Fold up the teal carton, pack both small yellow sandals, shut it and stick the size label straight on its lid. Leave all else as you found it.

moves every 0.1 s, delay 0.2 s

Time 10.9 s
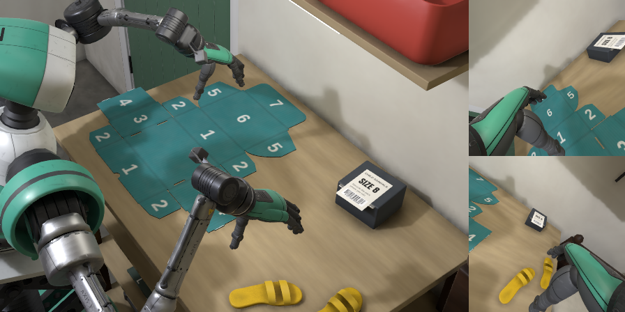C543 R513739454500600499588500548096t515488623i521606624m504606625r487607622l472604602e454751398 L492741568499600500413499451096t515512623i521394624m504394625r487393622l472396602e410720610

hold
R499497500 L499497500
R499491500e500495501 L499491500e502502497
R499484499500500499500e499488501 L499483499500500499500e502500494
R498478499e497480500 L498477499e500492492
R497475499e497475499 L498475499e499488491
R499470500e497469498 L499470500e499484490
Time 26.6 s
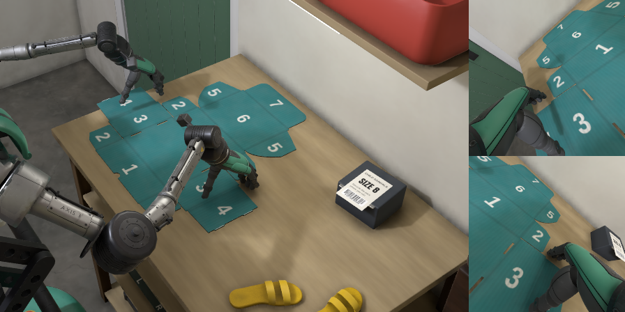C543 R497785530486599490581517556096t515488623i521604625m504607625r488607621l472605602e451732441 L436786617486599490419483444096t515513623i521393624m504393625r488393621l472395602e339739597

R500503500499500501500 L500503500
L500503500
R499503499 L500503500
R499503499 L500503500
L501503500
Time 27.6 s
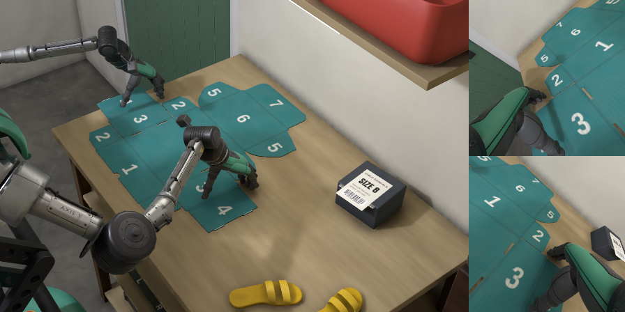C543 R497786530487599490581516556096t515488623i521604625m504607625r488607621l472605602e451732442 L436788617486599490419483444096t515513623i521393624m504393625r488393621l472395602e339740596

R498503498m501500500 L498502499
R494503496 L494502497
R488502492 L488502493499500501500
R481502487 L481502487
R476502483m500497501 L476502484m500503501
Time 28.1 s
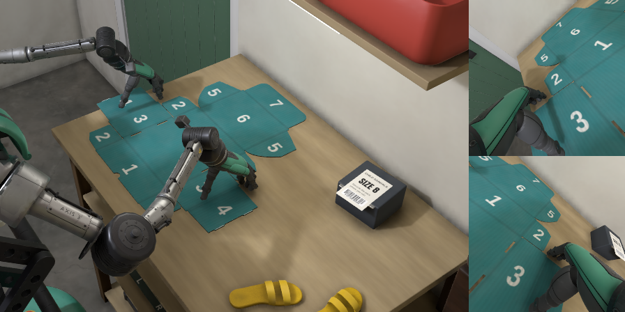C543 R495786529487599490581516556096t515488623i521605625m505609624r488607621l472605602e450732439 L434788615487599491419484444096t515513623i521393624m504391624r488393621l472395602e336740596

R474502482i500502499m500496501 L474502482m500504501
R474501482 L473502482
R474501482m499496501 L473502482i500501500m500504501
R474502482500500502500i501503499m499497501 L473502482m500505501
R474502481 L473502481
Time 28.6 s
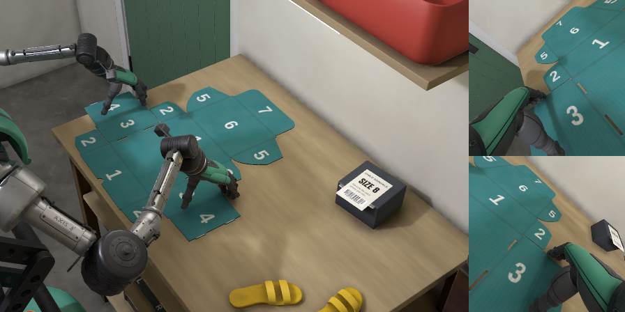C543 R484786521487599490581516556096t515488623i521604625m505607625r488607621l472605602e448732430 L423788608487599491419484443096t515513623i521393624m504391625r488393621l472395602e326741596

R474502481499500502500 L473502481499500502500
R473502482i500502499 L473502482
R473502482499499502500i500502499m500497501 L474502482m500504501
R474502482 L474502482
R474502482 L473502482
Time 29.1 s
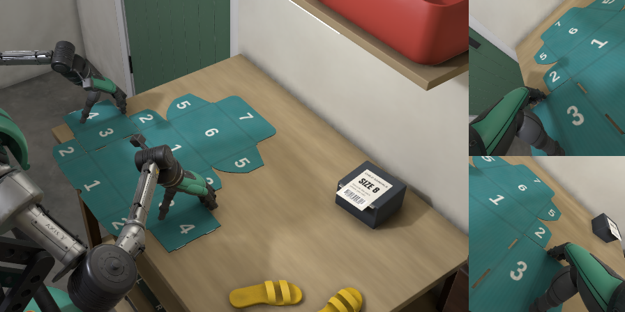C543 R471786512487599491581516556096t515488623i521606624m504607625r488607621l472605602e445729419 L410788599487599491419484443096t515513623i521394624m504393625r488393621l472395602e313739596

R474502482 L473502482
R477502484 L476502484
R482501487499500502500 L482502488
R488501492 L489502492
R495502496
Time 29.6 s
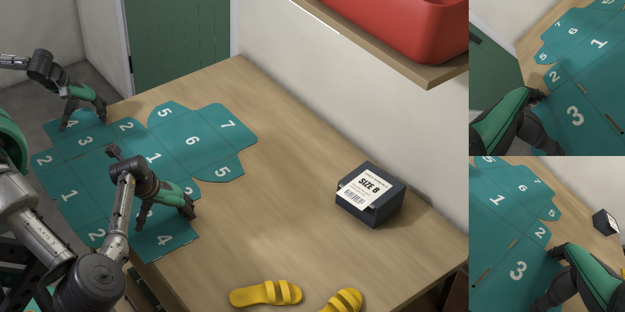C543 R458786504486599491580516557096t515488623i521605624m504607625r488607621l472605602e441723409 L397788590486599491419484443096t515513623i521394624m504393625r488393621l472395602e300733596

R498502498i500502499 L497502498
Lm500503501
Ri500503499 Lm500503502
R500500500m501496501 L500500500t500496502i500501501m500501501r500505500l500503502
R503494502t500494497i500509494m501503498r500505497l501504497 L503493502t500491502i500507502m500500499r500506500l500507504
R503487506t500489494i500513491m501507494r500511493l500510492 L508485506498499501500i500510501m500500499r500506500l500503502
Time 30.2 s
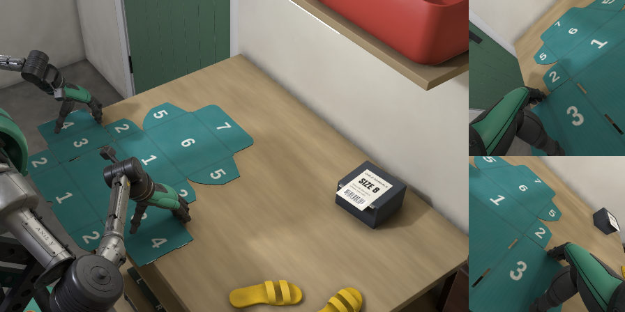C543 R457786503486599491580517557096t515488623i521605624m504607625r488607621l472605602e441723408 L396788589486599491419483443096t515513623i521394624m504393625r488393621l472395602e299733596

R496484513t502484491i500512491m500514491r500514490l499514488 L513477511496499498500t500491502i500503501m500506500l500502501
R484487520500500499500t499484488i500516488m499518487r500515489l497516485 L516477515493498495500t500492502i500499501r500503500l500501500
R471494525501500498500t497487490i500512491m499513491r500509493 L517483518490498492500t500501500i500502500m500501501r500503500l500502501
R461500527502500497500t499492493m500510493r500508493 L518491520487498489500t500502499i500504500m500503500
R457504528502500497500m500505496r500505496l499504495 L518496521486498487500i500499499m500505500
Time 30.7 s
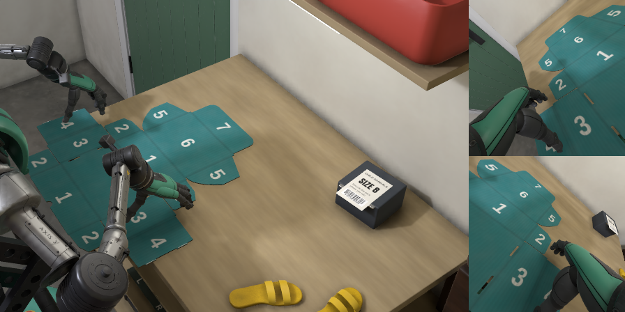C543 R454781509486599490580517557096t514472613i521625611m504623613r487625610l471620590e442729415 L402780594490598483420482443086t514500626i521399626m504399625r488401621l473403606e302732598

R456504528502500497500t501498497i500501499e493530532 L517497522486497487500m500504500
R457505527502500498500 L517497521486497487500m500503500
R457504527502500498500 L517497521486497487500t500500499
R457505527502500498500 L517498521487498487500t500494501i500494499
R457504528502500497500 L517497521487497487500t501477501i500504501m500506500
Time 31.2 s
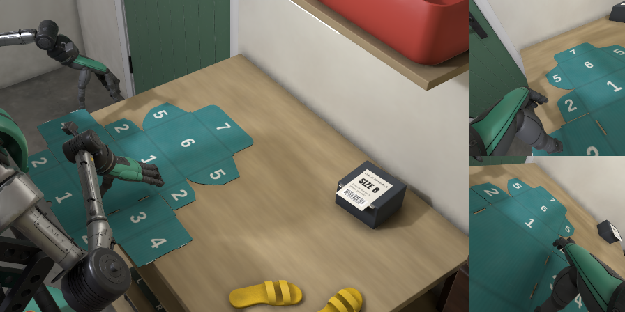C543 R434782522491599494581511557096t515463606i521630607m504630608r487631605l470624585e439741427 L411777603510592462419485444084t515503625i521405627m504402625r488403621l472403606e301732598

R457504528502500497500e483521540 L518498521486497487500t500501500i500496499m500501500
R457504528502499497500e482518540 L518498521486497487500i500499499m500499500
R458505527502499497500e480515538 L518498521486497487500i500496498
R461504524502500498500e479513534 L517499519486497487500i500500499
R470503519e483508526 L515501516487498487500t501496500m500501500
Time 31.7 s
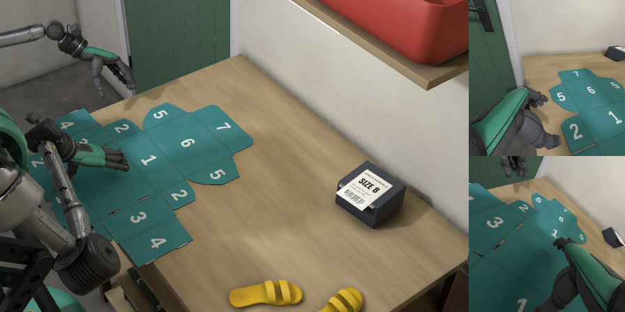C543 R410785538497600497581504558096t515463606i521630607m504630608r487631605l470624584e428755451 L422775614533573440418490443081t515500625i521403626m504405625r488403621l472403606e310740595

R480502512501500499500 L512504512487498487500t500501500i500499500m500499500
R491501506 L509505507486498487500i500502500
L506509503486499488500m500499500
L505510502486499488500
L505510502486499488500
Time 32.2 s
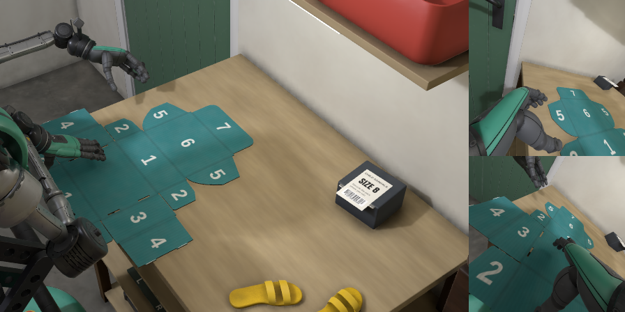C543 R399786545499600499582501558096t515463606i521630607m504630608r487631605l470624584e422758460 L429776620549546426419494442084t515502625i521403626m504404625r488403621l472403606e321748589

L505509501486499488500
L505509500487499489500
L504507500490499491500
L503504500493500494500
L501501500497500497500
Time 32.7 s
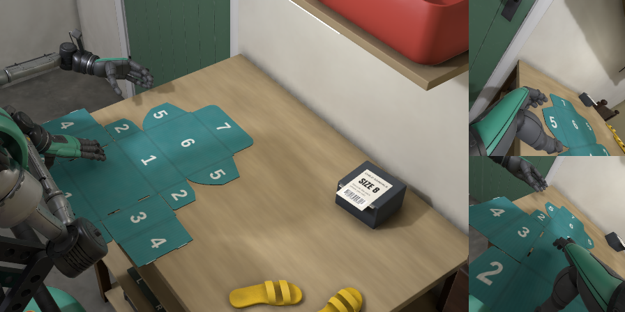C543 R399786545499600499582501558096t515463606i521630607m504630608r487631605l470624584e423758460 L432780620557516419419497442084t514503625i521404626m504404625r488403621l472403606e332751585

hold
hold
L500500500
hold
R500503500
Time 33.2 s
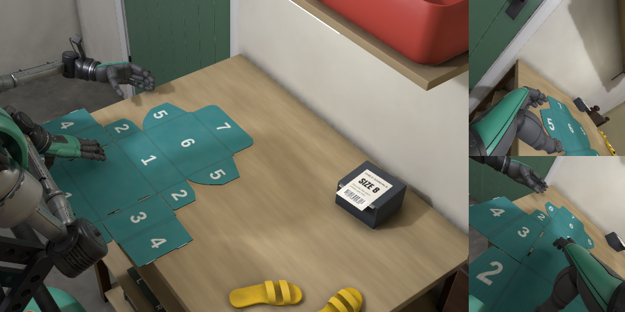C543 R399786545499600499582501558096t515463606i521630607m504630608r487631605l470624584e423758459 L432780620558510419419499442084t515503625i521404626m504404625r488403621l472403606e334751584

R501507500501501499500
R501510500502501497500
R500511500503501496500
R499510500504500494500
R499507500505500492500
R499504499506500491500
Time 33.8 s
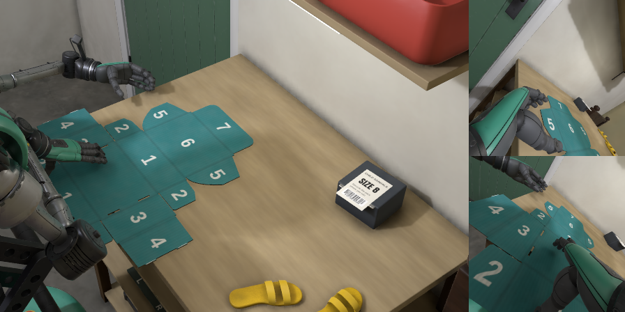C543 R400791545503600502582496557096t515463606i521630607m504630608r487631605l470624584e422758458 L433780620558510419419498442084t515503625i521404626m504404625r488403621l472403606e334751584

R499503499507500491500
R499504499507500491500
R499504499507500491500
R498504499506500491500t501501501e501500501
R498503499506500490500
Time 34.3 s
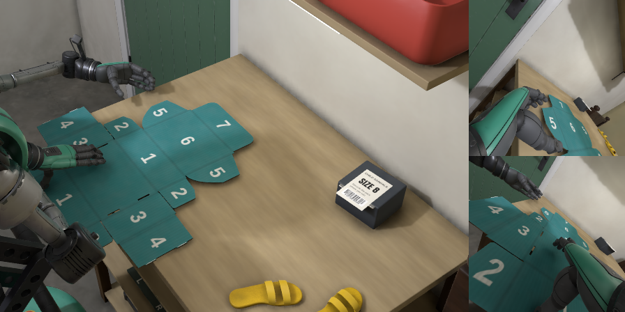C543 R400793546517598512581479555096t515463606i521630607m504630608r487631605l470624584e422758457 L432780620558510419419498442084t515503625i521404626m504404625r488403621l472403606e334751584

R499503499506500490500
R499503499507500491500
R498504499507500491500
R498503499506500492500
R499503499504500494500
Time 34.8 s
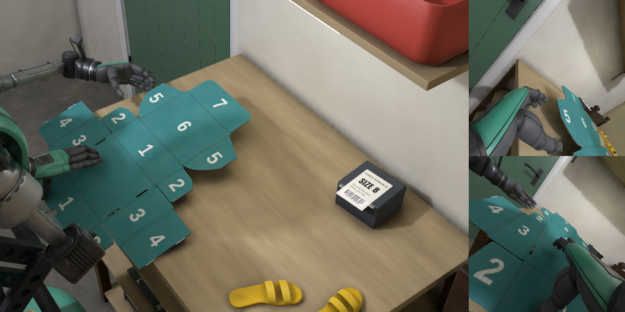C543 R400794545533591523575460552096t515464606i521630607m504630608r487631605l470624584e421759457 L433780620558510419419498442084t515503625i521404626m504404625r488403621l472403606e334751584

R500502500503500496500
R500501500
hold
Rt499500500
hold
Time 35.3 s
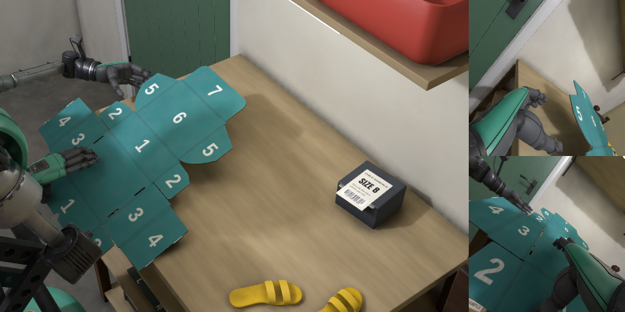C543 R400795545542586529571449549096t516464606i521630607m504630608r487631605l470624584e420759457 L432780620558510419419498442084t515503625i521404626m504404625r488403621l472403606e334751584

R500500500500500499500
hold
L503499496500501500500
L507499491500503500500
L515498484500505500500
L521497478501507499500
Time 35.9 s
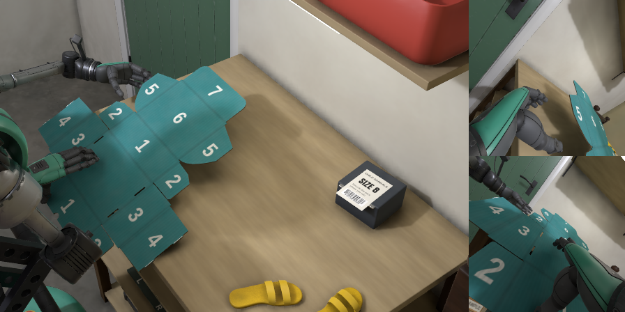C543 R400795545542586529571449549096t515464606i521630607m504630608r487631605l470624584e420759457 L433780619557510419418498443084t515503625i521404626m504404625r488403621l472403606e335751584

L524497473501508499500
L524497472501508500500
L524498470500508500500
L523499469500508500500
L523499469500508500500
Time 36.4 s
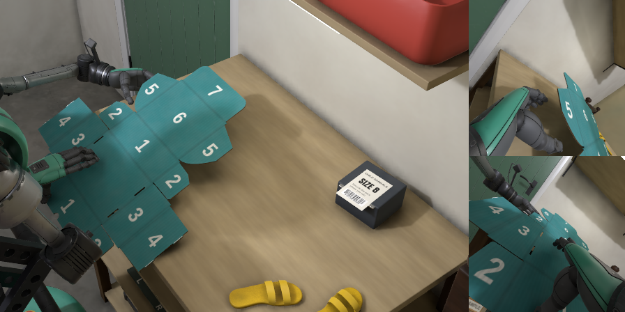C543 R400795545542586529571449549096t515464606i521630607m504630608r487631605l470624584e420759457 L442779608548511413412500452084t515503625i521404626m504404625r488403621l472403606e342751583

L522500470500508500500
L518500475500506500500
L513500482500504500500
L507500490501502500500
L503499496501501500500
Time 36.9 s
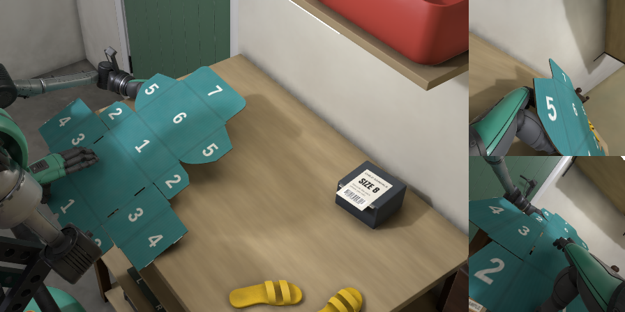C543 R400795545542586529571449549096t515464606i521630607m504630608r487631605l470624584e420759457 L454779592535510407406500465084t515503625i521404626m504404625r488403621l472403606e353749580

hold
hold
R501500500499500502500t500500499 L500500500499500500500
R501499500498500504500 L500501499
R501498501496500506500 L500502498499500499500
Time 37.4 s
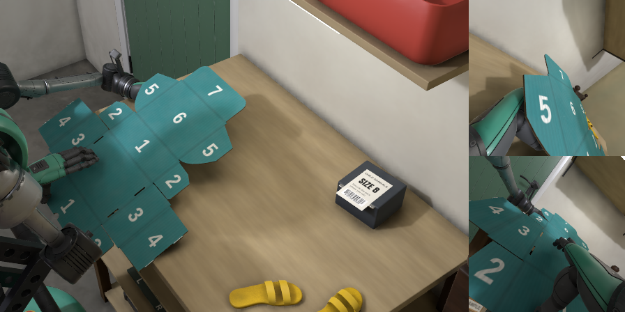C543 R400795545542586529571450549096t515464606i521630607m504630608r487631605l470624584e420759457 L455779590533510406406500467084t514503625i521404626m504404625r488403621l472403606e354748580

R501497501494500508500e504498502 L500502497499500499500
R501497501493500509500t500500501 L500502497498500499500
R501496501493500509500 L499503497t501499500
R501497500493500510500 L499503497499500500500
R501496500493500510500 L500501498499500500500
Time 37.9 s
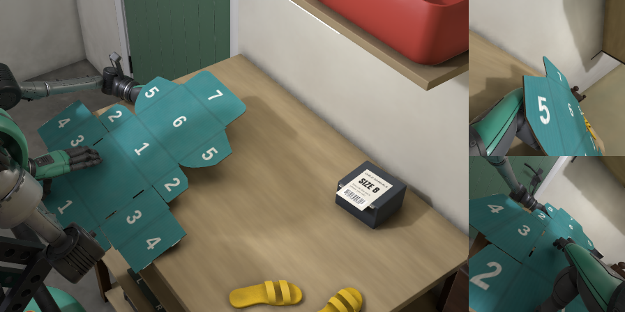C543 R400794545529594519577465553096t515464606i521630607m504630608r487631605l470624584e421759457 L455780589533508406406500467084t515503625i521404626m504404625r488403621l472403606e355749579

R502496501493500510500 L500500499
R502497502493500510500
R502497501493500510500
R502498501493500510500 Lt500501500
R502499501493500510500
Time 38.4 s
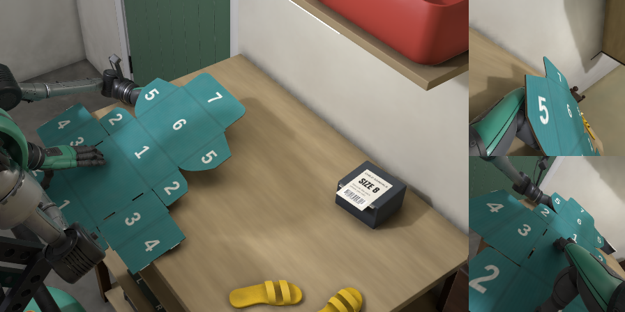C543 R400792545511599507582486556096t515464606i521630607m504630607r487631605l470624584e422758457 L455781588533507406406500467083t515502625i521404626m504404625r488403621l472403606e355749578

R502500501493501510500 Lt501501499
R502501501494500508500m501500502 Lt502501499
R502502501495500506500e503498503
Rm501500503 Lt503503500
R502504500498500503500
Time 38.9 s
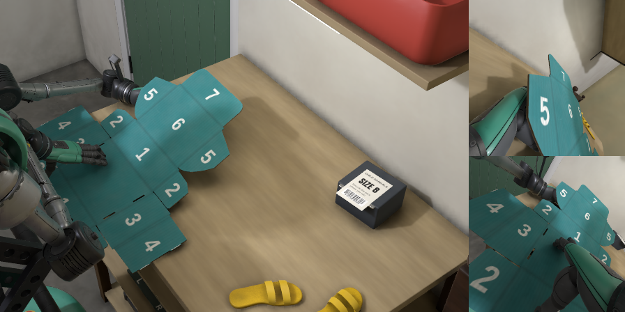C543 R400791545500600499582501557096t515464606i521630607m503630607r487631605l470624584e421758458 L455781588533507406406500467082t513501624i521404626m504404625r488403621l472403606e355749578

R502505500498500503500 Lt504503500
Rm501501502
Rm501501502 Lt505502500
Lt505502500
R501508500
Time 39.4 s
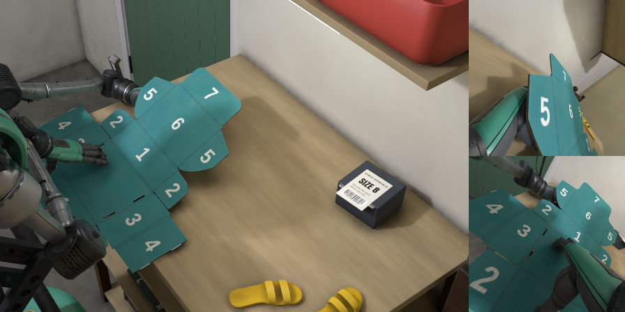C543 R400790546499600499583502556096t515464606i521630607m504630608r487631605l470624584e422758459 L455781588533507406406500467084t513502624i521404626m504404625r488403621l472403606e355748578

R501509500 Lt505502500
R501510500m501501502
R502509500
Rm502500502
Lt506500501
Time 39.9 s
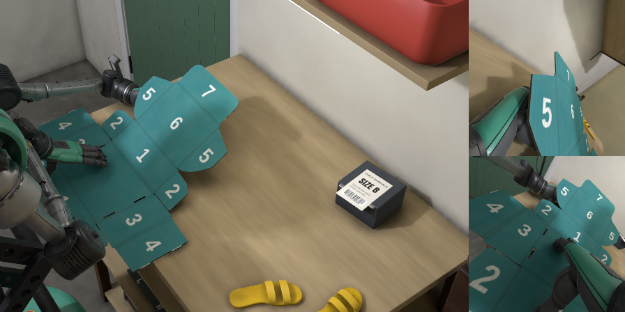C543 R400792546499600499583501556096t515464606i521630607m504632608r487631605l470624584e422758459 L455781588533507406406501467085t514504624i521404626m504404625r488403621l472403606e355748578

hold
Rm501498502 Lt506500500
R501506499m501497502
R501508499 Lt505500500
R501509499m501496503
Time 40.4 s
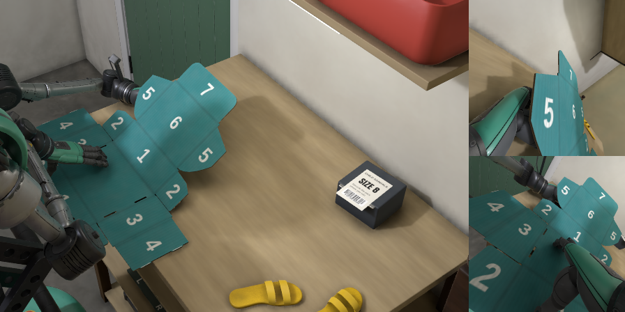C543 R400792546499600499583502556096t515464606i521630607m504633607r487631605l470624584e422758459 L455781588533507406406500467083t516502625i521404626m504404625r488403621l472403606e355748578

R501510499
R500509499m501495504
hold
R500508499m501494505
hold
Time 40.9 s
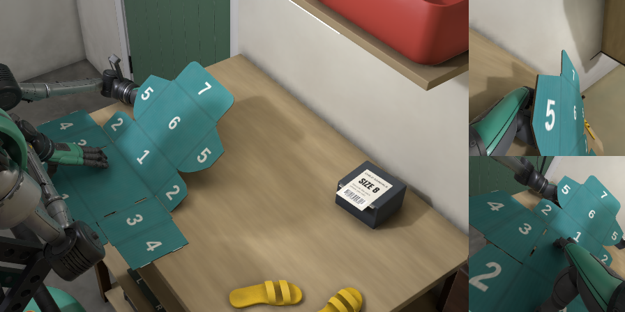C543 R400793546500600500583501556096t515464606i521630607m504633606r487631605l470624584e422758458 L455781588533507406406500467083t516502625i521404626m504404625r488403621l472403606e355748578

Rm501493505 Lt504501499
Rm501493506
R500509499m501492506 L499498498501500501500e491503502
R500511499 L495495495502501501500t503503500e483508501
Rm501491506 L490492490503501502500
R500511498m501491507 L487490484504501502500t501503500
R501511499m501490507 L485489481506503503500t501504500
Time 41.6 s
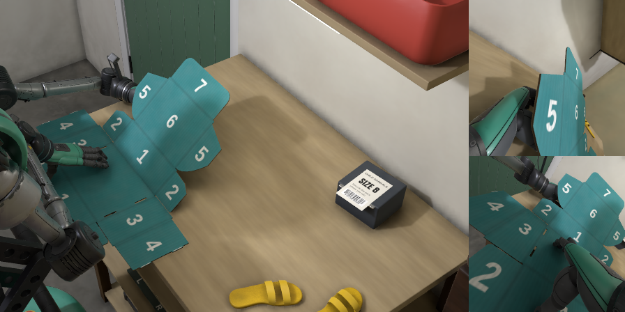C543 R400793546500600500583499556096t515464606i521630607m504633606r487631605l470624584e421758458 L453779587532509406405501468082t517501624i521404626m504404625r488403621l472403606e352749579

Rm501490508 L483491479508504503500t501505499
R500512498m501489508 L482495479511504504500t501506499
R500512498 L482499479512503504500
L481501480514501505500t501507499
Rt501500500i500500501m501488509 L480503480515499505500
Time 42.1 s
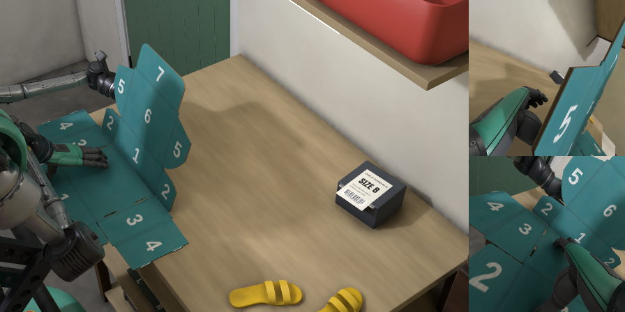C543 R400794546501600501583498556096t515464606i521630607m504633606r487631605l470624584e421758458 L444775576526526407404500473081t516500625i521404626m504404625r488403621l472403606e334755578

Rm501487509 L479504482517497505500t500507499
L479504485517495505500t499506499
Rm501486509 L483503488514495505500t497506498e468491508
Ri500499500 L488503492510496503500
Rm501485510 L498502499502499501500
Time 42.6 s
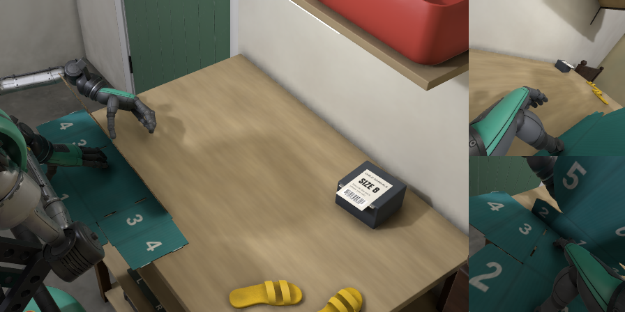C543 R400794546502600501583498556096t515464606i521630607m504633606r487631605l470624584e421758458 L434777568528553420405500467084t517503625i521404626m504404625r488403621l472403606e316754581

L508501505494503498500t499506499
Rm501484510 L516499511487505496500
L519499514485505495500t498503500
L518500515487504496500
Rm501483510 L515501516491502497500t498501500
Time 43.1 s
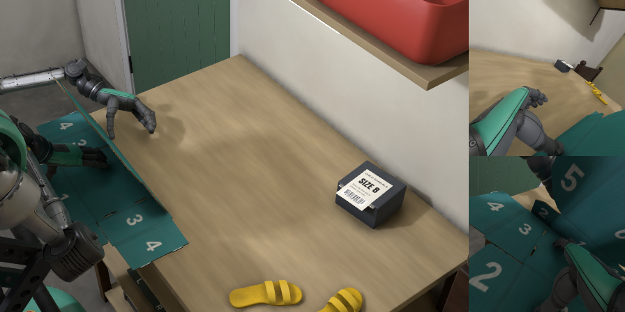C543 R400793546502600501583498556096t515464606i521629607m504632607r487631605l470624584e421758458 L438776570526542413404500471087t516506624i521404626m504404625r488403621l472403606e322755580

L511502517495500499500t498500500
L507504518498498500500
Rm501482510 L502505523499498500500t500500499
Rm501482509 L497506529t500500499
L491507538499500500500t501500500
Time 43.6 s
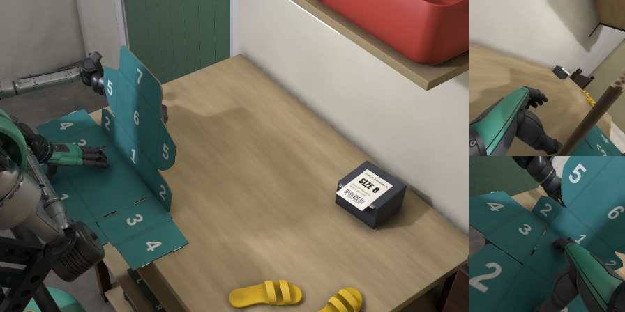C543 R400793546502600501583498556096t515464606i521629607m504632607r487631605l470624584e422758458 L442777578527534410404500472085t514504624i521404626m504404625r488403621l472403606e330754580

L487508544498501499500t501500500
L488507538t501499500
Rm501482510 L491505527498500500500t501499500
L496503515
Rt499500499m501482509 L499501506
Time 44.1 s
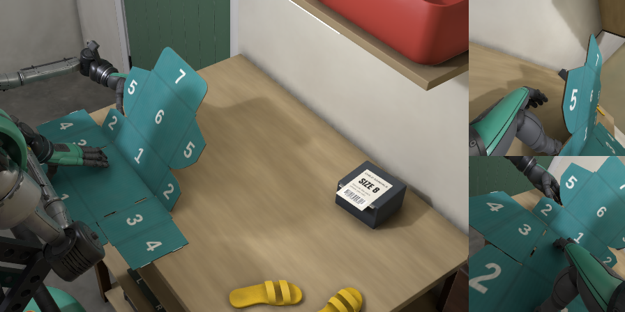C543 R400793546502600501583497556096t515464606i521629607m504631608r487631605l470624584e422758458 L437780597527531409404500472083t514502624i521404626m504404625r488403621l472403606e336750585

hold
Rm501481509
Rt500500501
hold
L501501501
L501502501
hold
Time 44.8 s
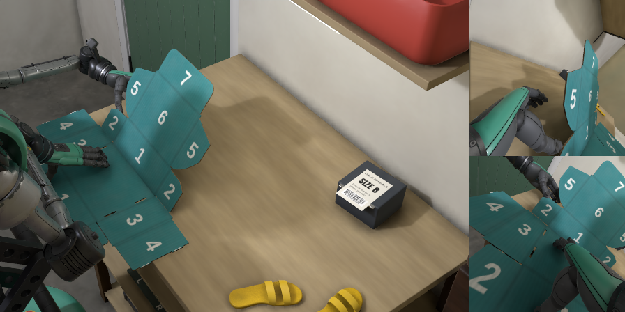C543 R401793546502600501583497556096t515463606i521629607m504631607r487631605l470624584e422758458 L436780598527530409404500472084t515502624i521404626m504404625r488403621l472403606e337750586

Rt501500500m502481510 L501501501
hold
hold
L494502496507502502500t500493501i500504500m500505500r500506500l500504502
L487503490512504503500
L478502482507508502500i500504500m500505500r500506500l500504502
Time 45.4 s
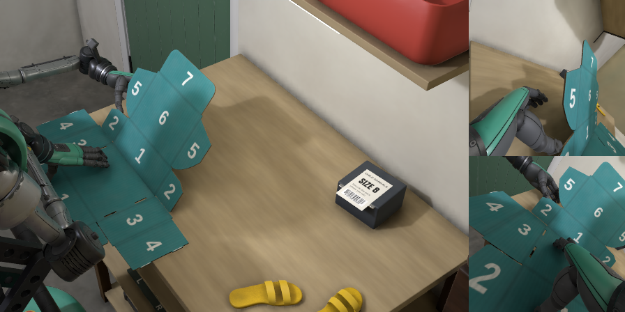C543 R401793546502600501583497556096t515463606i521629607m504631608r487631605l470624584e422758458 L436781598526534409404500473081t515501624i521405626m504405625r488404621l472404607e335750586

Rm501480510 L474499475499511500500t500497500i500504500m500505500r500506500l500504502
L475498471495510499500m500505500r500506500l500505501e479504496
L479499470495506499500t501499500i500504500m500505500r500505500l500505501
L487500472496501500500t501498500i500504500m500505500r500505500l500505500
L495501475498496500500i500504500m500505500r500505500l500505500
